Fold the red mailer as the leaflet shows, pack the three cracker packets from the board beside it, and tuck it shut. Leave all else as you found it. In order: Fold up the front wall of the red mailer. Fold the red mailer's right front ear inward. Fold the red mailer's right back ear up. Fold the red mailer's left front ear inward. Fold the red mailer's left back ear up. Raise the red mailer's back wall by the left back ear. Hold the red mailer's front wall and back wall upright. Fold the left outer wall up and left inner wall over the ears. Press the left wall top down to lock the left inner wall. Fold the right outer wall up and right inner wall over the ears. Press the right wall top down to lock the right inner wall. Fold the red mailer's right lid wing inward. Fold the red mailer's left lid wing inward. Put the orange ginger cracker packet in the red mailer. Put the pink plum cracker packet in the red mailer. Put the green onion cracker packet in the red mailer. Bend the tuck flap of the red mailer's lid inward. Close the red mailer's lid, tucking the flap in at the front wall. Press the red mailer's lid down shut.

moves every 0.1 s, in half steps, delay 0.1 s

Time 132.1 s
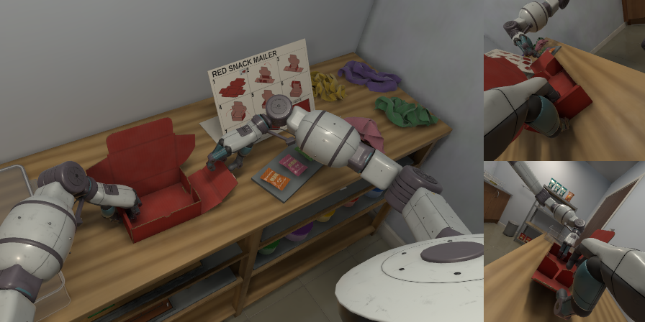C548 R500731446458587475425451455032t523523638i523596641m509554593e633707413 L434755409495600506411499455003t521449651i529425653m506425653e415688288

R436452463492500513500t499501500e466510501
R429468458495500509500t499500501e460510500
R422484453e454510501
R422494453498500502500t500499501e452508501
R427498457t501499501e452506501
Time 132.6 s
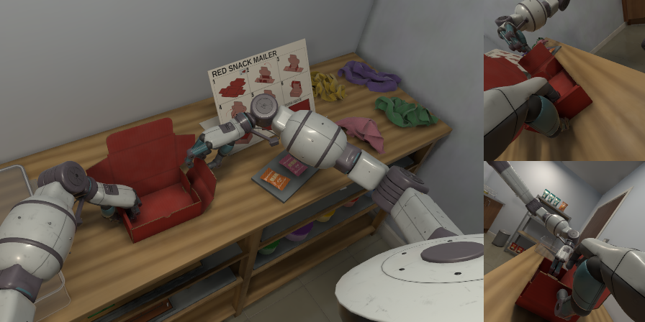C548 R482723435453583471429445457033t522522638i523596641m509554593e622709414 L434755409496600506411499455003t521449651i529425653m506425653e415688288

R442496466e462502500
R493506497502500498500e496496503
R547516529505500493500t501499500
R576530549506500489500
R578536549508500487500
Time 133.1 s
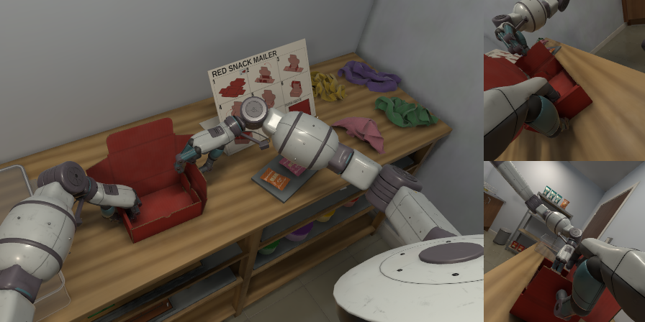C548 R484726436457586474426449455034t523521639i523596641m509554593e623707415 L434755409496600506411499455003t521449651i529425653m506425653e415688288

R572544546508500485500e541484504
R570546544510500484500e539480504
R572528548509500482500e537472506
R572502546509500482500e536466509
R547490531506500489500
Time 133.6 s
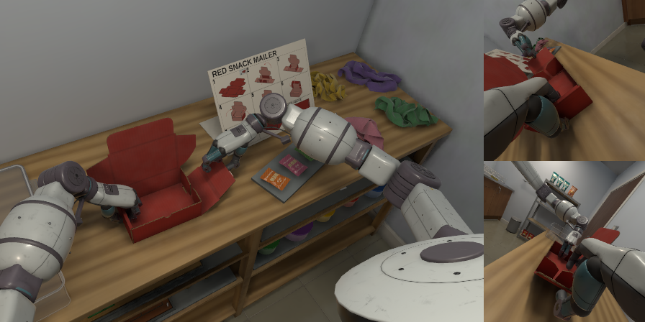C548 R503733448469593481420464452034t523520639i523596641m509554593e633702416 L434755409496600506411499455003t521449651i529425653m506425653e415688288

hold
hold
R498502500
hold
Rt500497504i500504505m499500505
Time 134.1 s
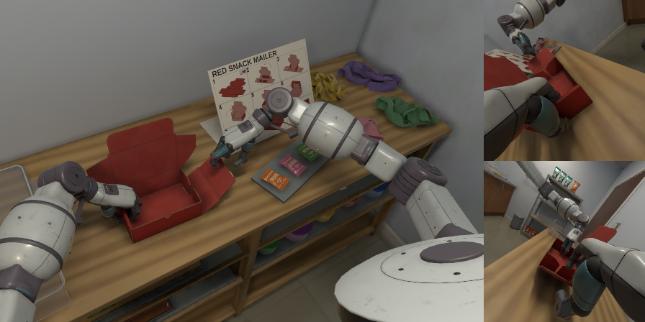C548 R506733450471594482419466452034t523520639i523596641m509554593e635701416 L434755409496600506411499455003t521449651i529425653m506425653e415688288

Rt502488511i501515512m499504524
Rt500477514i503526513m497529550
Rt498471509i505527507m497558553
Rt497478503i506515502m498570536
Rt500489499
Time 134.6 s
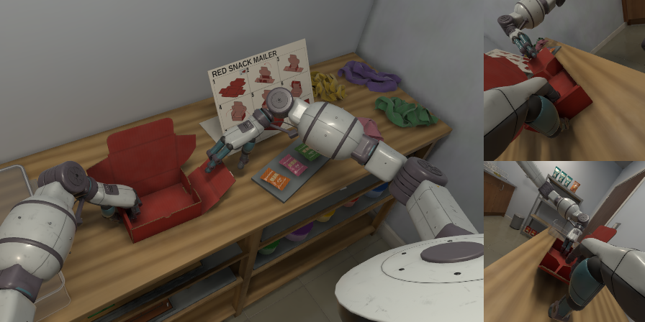C548 R506733450471594482419466452105t522490653i528627654m505605653e635701416 L434755409496600506411499455003t521449651i529425653m506425653e415688288

Rt499496499i502503500m501525501
Rm500508500
hold
hold
R515500508502500500500t500506501i500497501m500497500
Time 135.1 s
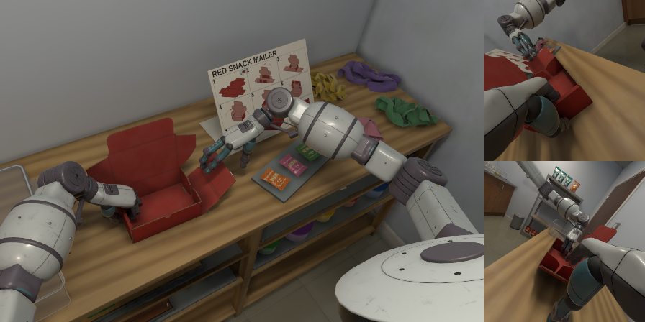C548 R506733450471594482419466452119t521487652i529628654m505630655e635701416 L434755409496600506411499455003t521449651i529425653m506425653e415688288

R531496515506500501500t500510502i500494501m500493500
R542494522506500501500t500512501i500491500m500490500
R542496520506502501500t500512500i500491500m500489500
R540496520506502501500t500510500m500489500 Lt501478490m499504499
R539498518506502501500t500510500i501495499m500489500e534486497
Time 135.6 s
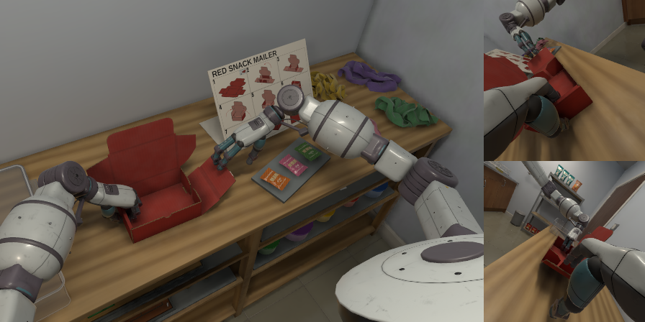C548 R515732454470594488419468451093t522503653i529616655m506617655e642699415 L434755409496600506411499455003t521449651i529425653m506425653e415688288

R537500519506500501500t500510500i501493500m500489500
R533508515504500501500t500511500i500491500m500489500
R520522509502500502500t500510500i500490500m500489500
R507532505498500502500t500509500i500490500m500489500
R498538500498500502500t500507500i500490500m500495500
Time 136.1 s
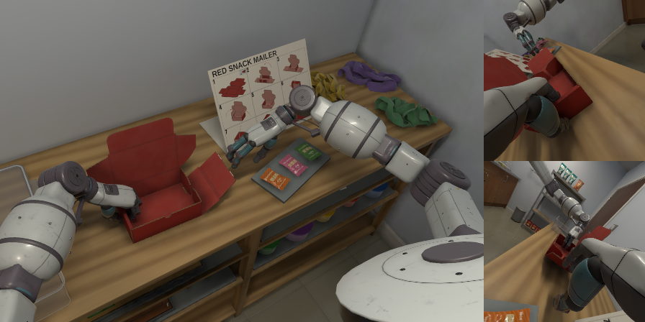C548 R522736457468594490420467450061t521518654i530602655m506598655e648699413 L434755409496600506411499455003t521449651i529425653m505425654e415688288

R491536497497500505500t500501500i500496500m500495500
R482526491495500509500t500501500i500495500m500497500
R471516484494498511500i500498500m500498500
R458498478495498509500t500508499i500493499m500497499e482514501
R449484473497500507500t500501500i500498500m500499500e481504505
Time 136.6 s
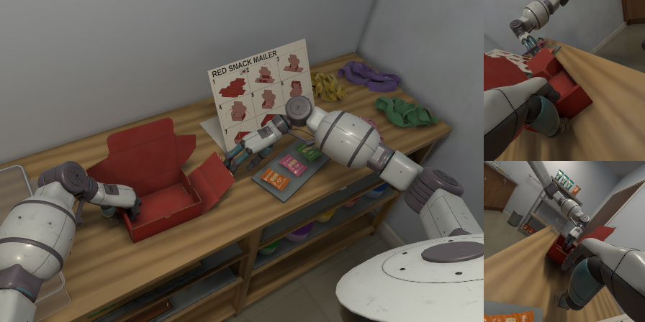C548 R516740454461591487423460451054t521521653i530595655m506594655e645705411 L434755409496600506411499455003t521449651i529425653m505425654e415688288

R444472468t500504499i500496499m500498499
R442470466500500500500t500498500i500501500m500501500
R438472463503500493500
R433474462506502489500
R433478462507502491500m500502501e460480518
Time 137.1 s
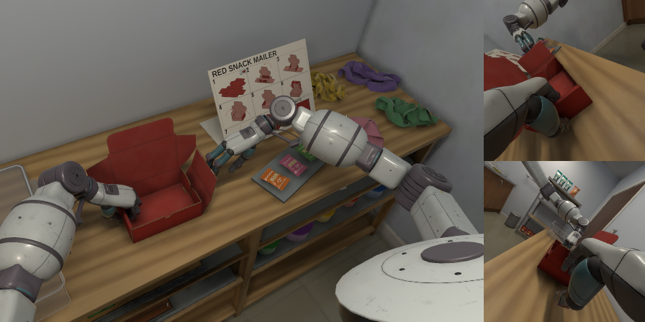C548 R501733445464593488421463451051t521523653i530594654m506594654e637703414 L434755409496600506411499455003t521449651i529425653m505425654e415688288

R438486465503500493500e460486514
R443494468e461496508
R449500471500500500500
R454510475
R458518476
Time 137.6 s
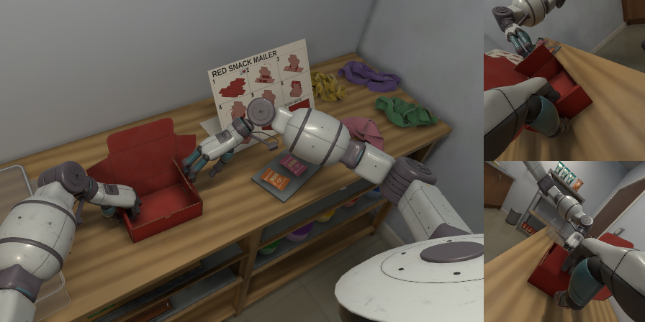C548 R487731437467594490420466450051t521522653i530592654m506595655e627702417 L434755409496600506411499455003t521449651i529425653m505425654e415688288

R462530479
R469540483i500505501m500499500
R480550489i500506501
R489554494502500498500e493514493
R498548498508502489500i500503500
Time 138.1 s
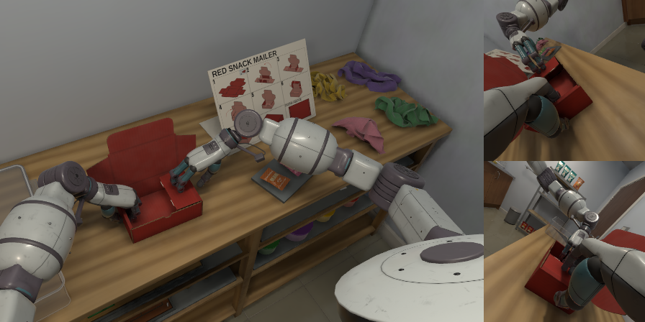C548 R480741433467594490420466450052t521522653i530595655m506594655e622707415 L434755409496600506411499455003t521449651i529425653m505425654e415688288

R498538500515502477500i500499500
R493530505516502471500
R488526512515502469500
R485522521515502469500i500498500
R485520523512502474500m500499499
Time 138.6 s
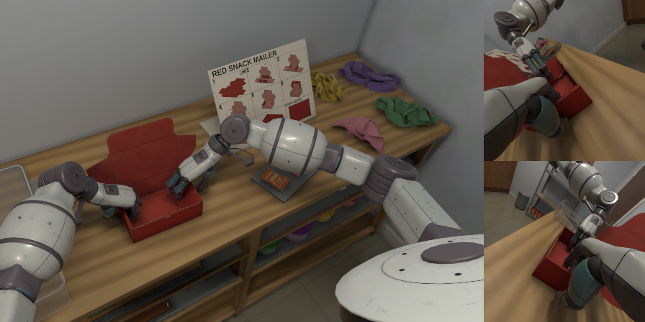C548 R479749436492600504414495449053t521522653i530595655m506595655e613700418 L434755409496600506411499455003t521449651i529425653m505425654e415688288

R488512516508502485500
R495506507503502493500i500498499
hold
hold
R500500502t501508500i500501500m500500501
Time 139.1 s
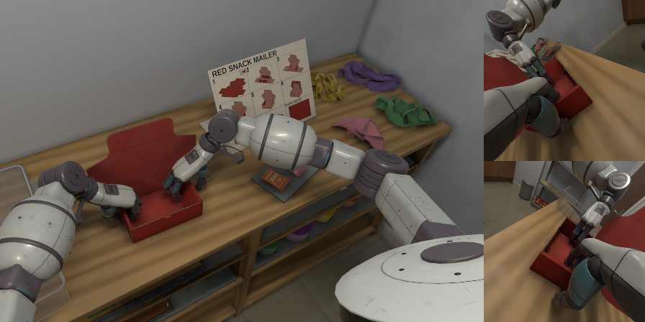C548 R478750437496600506414500450052t521522653i530595654m506594654e608698419 L434755409496600506411499455003t521449651i529425653m505425654e415688288

Rt501514501 Lt500478491m501503499
Rt503523497i500496500m500497500
Rt503524496i501493501m499492502
Rt504524494i502485498m500485496
Rt503522494i503484497m500487495
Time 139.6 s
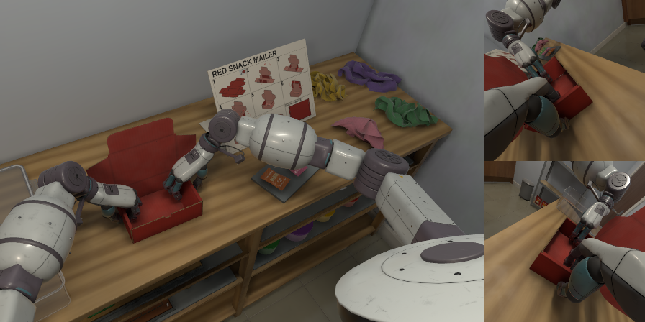C548 R479750437497600506414500450024t524545651i531590655m505589656e609697419 L434755409496600506411499455003t521449651i529425653m506425654e415688288

Rt503524492i502484497
Rt501524492i501485496
Rt500524491i500485496
Rt499525490
hold
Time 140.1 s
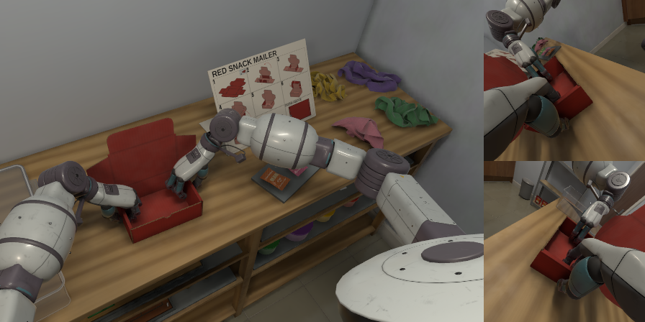C548 R479750438497600506413500450012t525550651i535582653m505583651e609697419 L434755409495600506411498455003t521449652i529425653m506425654e415688288

hold
Rt499516494i499493498m500503502 Li500515494
R493500497499498504500t498501500i495500501m500503503 Lt500489496i500507497m500501499
R495500497497498507500t499511495i495493499m501499501 Lt500501500i500500501m500499500
R500502498495500507500t501521490i496487497m501494499 Li500499500
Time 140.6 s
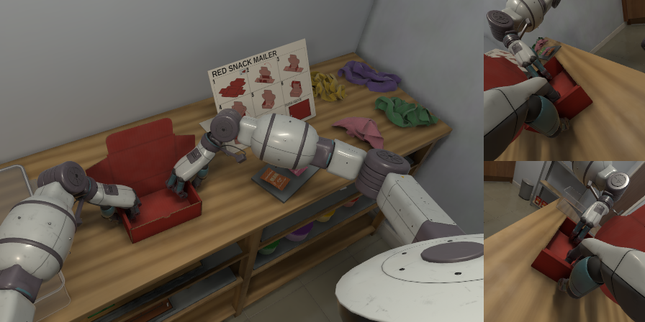C548 R479750438495600505414498450012t523550652i531580653m506584653e610698419 L434755409495600506411498455005t521450652i529425653m506425654e415688288

R502504500495500507500 Lm500499500
R502504502495500509500t503522491i499486496m500495499 Lt500499499i500498500m500498500
R500502502495498509500 L502504500t500500499i500497500m500498500
R502502502495498507500m500496499 L502476498t500505499i500492501m500495500
R502502502495500507500i500486496m500495499e510504498 L502442498t500514501i500484502m500491501
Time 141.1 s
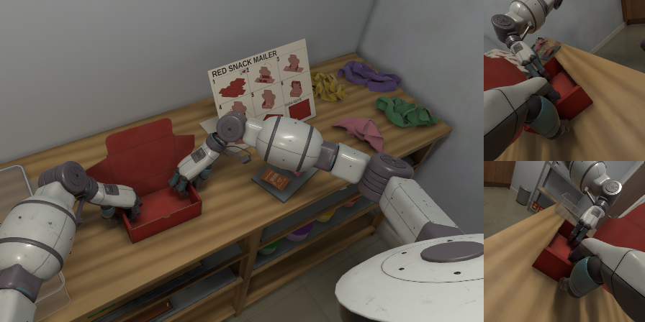C548 R480750438488599501414490449004t522555650i530578653m506580652e613701418 L434754409495600505410498456012t521455652i529423653m506422654e414688288

Ri500485495 L504416499t500521501i500483502m500488501
Rt503519492m500494498 L514416500502502498500t500518501i500486501m500488501
L539434506503502493500t500513501i500490500m500489500e494478499
L567454512506504489500m500494500e498492502
L584472517508504485500i500498500e505508505
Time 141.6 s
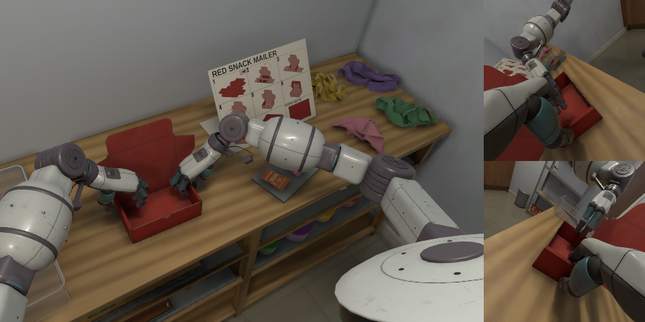C548 R480750438486599500414488450004t522555650i530578653m506580653e614701418 L442736410499600508410503457052t521477653i529403655m506406655e412681287

L592480518510506484500i500501500e507518509
R500502500 L594484520512506484500i500502500e510524511
L594486518511504482500i500503500e510524513
L592484520511504482500
L590488519511506482500
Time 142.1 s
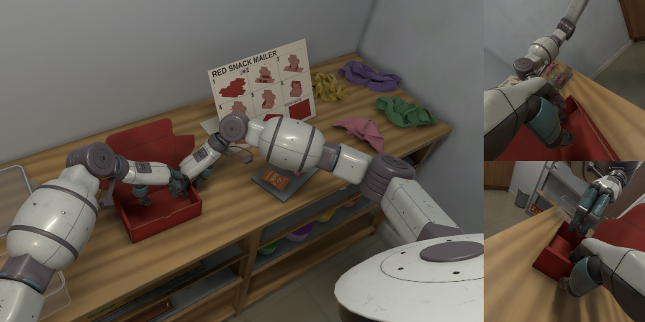C548 R480750438486599500414488450004t522555650i530578653m506580653e614701418 L467730415514598517410519462052t521478654i529405655m506406655e415686290

L578508518513506480500
L556528520512504476500
L526548514512504474500
L504556512512504476500e523562492
L495540505508502485500
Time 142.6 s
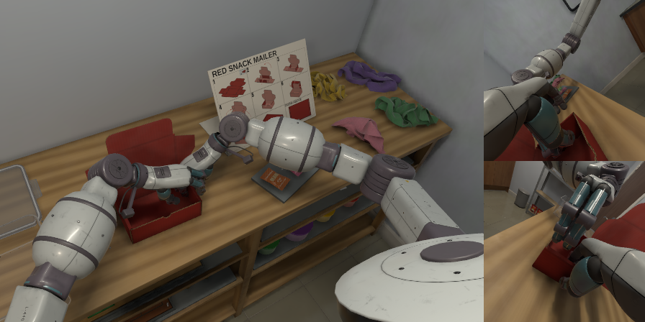C548 R480750438486599500414488450004t522555650i530579653m506580653e614701418 L480737419534590526414541469052t521478654i529405655m506406655e421701291

L496516503503500493500
hold
hold
L494510503
R500506500502500498500 L486524504500498500500
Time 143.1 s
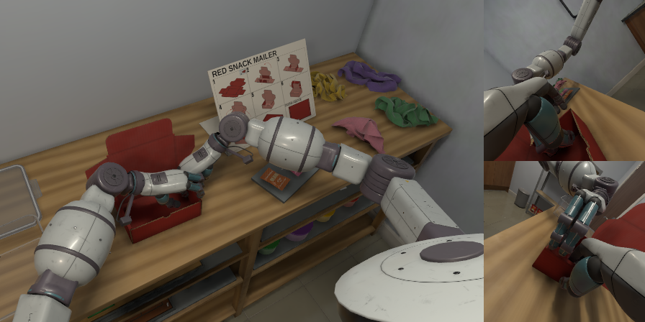C548 R480750438486599500414488450004t522555650i530579653m506580653e614701418 L479740420536589527415544470052t521478654i529405655m506406655e422703291

R496524499508498487500 L482556499
R491542497513498478500 L481580493
R491552497511500480500 L485580492i500505500e509526493
R494556501t503520491 L494574499i501510500m501508500
R497552505 Li502516500m503514500
